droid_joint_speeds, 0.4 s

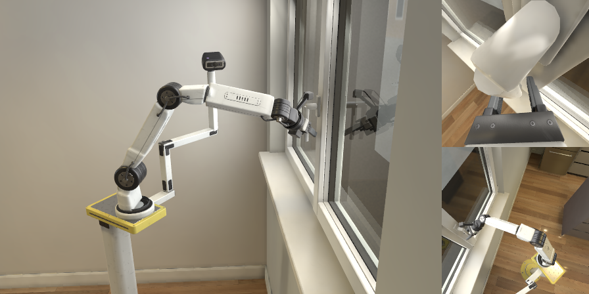R joints -28 26 77 55 53 101, 583 387 1276, 13 81 -57, 99 -16 0, 38. Camera 1084 -801 1665, -56 76 -32, 81 58 -4

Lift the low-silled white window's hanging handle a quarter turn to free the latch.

[0.00, 0.01, -0.07, -0.26, -0.02, 0.06, 1.00]
